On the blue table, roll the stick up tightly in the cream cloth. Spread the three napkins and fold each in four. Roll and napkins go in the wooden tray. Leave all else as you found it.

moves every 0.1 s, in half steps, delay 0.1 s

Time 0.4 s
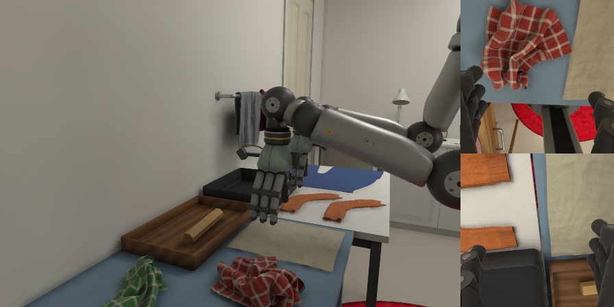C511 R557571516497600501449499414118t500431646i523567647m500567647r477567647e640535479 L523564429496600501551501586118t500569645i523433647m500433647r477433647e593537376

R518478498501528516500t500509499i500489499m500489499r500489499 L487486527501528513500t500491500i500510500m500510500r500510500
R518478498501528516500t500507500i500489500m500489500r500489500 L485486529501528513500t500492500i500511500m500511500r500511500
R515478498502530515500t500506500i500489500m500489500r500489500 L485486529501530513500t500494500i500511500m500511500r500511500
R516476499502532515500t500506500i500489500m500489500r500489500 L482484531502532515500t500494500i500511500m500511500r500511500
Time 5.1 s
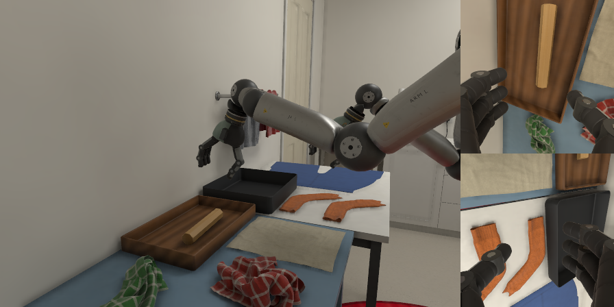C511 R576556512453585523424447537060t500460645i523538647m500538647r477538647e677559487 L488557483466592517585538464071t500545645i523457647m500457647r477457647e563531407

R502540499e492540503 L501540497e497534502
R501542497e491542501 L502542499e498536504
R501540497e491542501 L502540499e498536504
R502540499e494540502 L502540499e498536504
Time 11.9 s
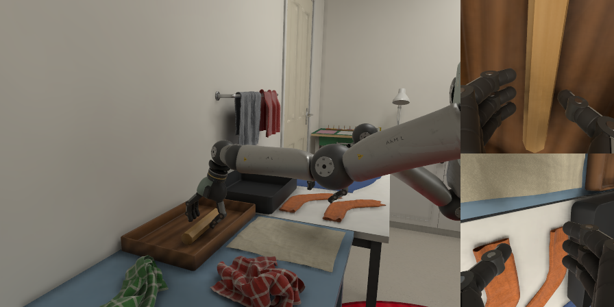C511 R576584512453585523424447537060t500460645i523538647m500538647r477538647e675589487 L476600492471595514588533465049t500534645i523467646m500467647r477467646e554540417

L497522499
L500518500
L502514499
L502516499
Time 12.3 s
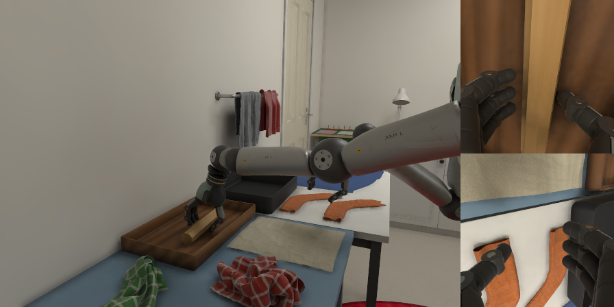C511 R576584512452585523424447537060t500460645i523538647m500538647r477538647e675588487 L475603492471595514588533464048t500533644i523467646m500467647r477467646e554537419

Lt500502501
Lt500503501
Lt500504502
hold
Lt500501501i500502500m500502500r500501500
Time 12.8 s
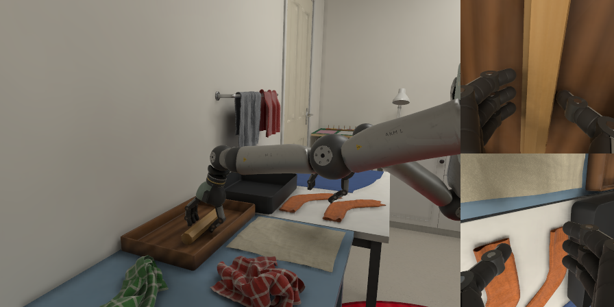C511 R576584512453585523424447537060t500460645i523538647m500538647r477538647e675589487 L475603492471595514588532464047t500532644i523467646m500467647r477467646e554536420

Lt500497501i500505500m500505500r500505500
Lt500493501i500508500m500509500r500508500
Lt500491501i500511500m500511500r500511500
Lt500498500i500502500m500502500r500501500
Lt500490497i500504499m500504499r500504499
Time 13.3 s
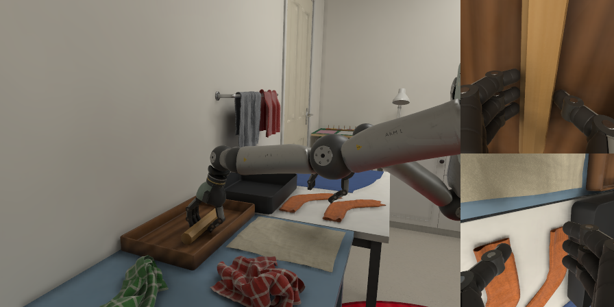C511 R576584512453585523424447537060t500460645i523538647m500538647r477538647e675589487 L475603493471595514588532464035t500527645i523474647m500474647r477474647e554536420

Lt500479492i500509497m500509497r500508497
Lt500474490i500514496m500514496r500513496
Li500514496m500514496
Lt500475490i500516495m500516495r500515496
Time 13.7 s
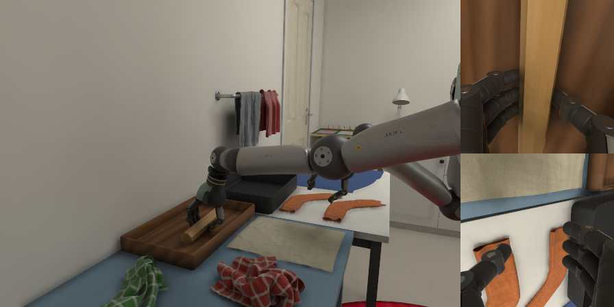C511 R576584512453585523424447537060t500460645i523538647m500538647r477538647e675589487 L475604493471595514588532464033t500524643i523474646m500474646r477474646e554536419

hold
hold
R501500502t500503500i500496500m500496500r500496500 L501492494i500515496
R502498503t500507500i500495500m500495500r500495500 L503474493
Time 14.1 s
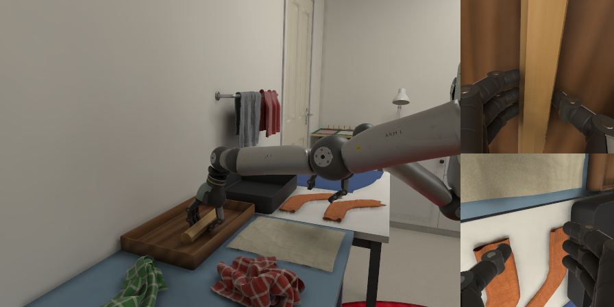C511 R576584512453585523424447537060t500460645i523538647m500538647r477538647e675589487 L475604492471595514588532464032t500525643i523474646m500474646r477474646e554538419

R507496507t500510500i500495500m500495500r500495500 L512448492
R514494510499500498500t500505500i500495500m500495500r500495500 L525434491
R519496514t500505500i500495500m500495500r500495500 L541440486
R521498518499500498500t500502500i500499500m500499500r500499500 L551452484
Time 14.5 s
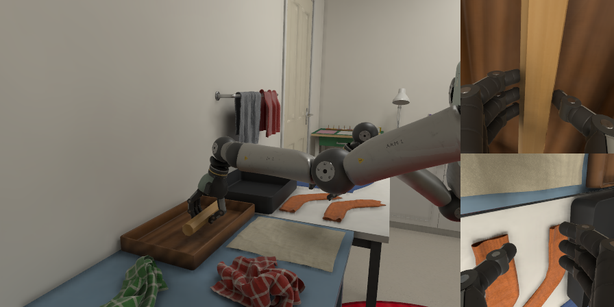C511 R578583515453585523423448538048t500467645i523532647m500532647r477532647e674589485 L479592491470594514588533465032t500525644i523475646m500475646r477475646e557547415

R522500519t500509498i500496499m500496499r500496499 L562470482
R519502519501500497500t500502500i500498500m500498500r500498500 L569486482499502498500
R521502518501500497500t500506498i500496499m500496499r500496499 L574494481
R521502518t500499500i500499500m500499500r500499500 L575496483500502500500
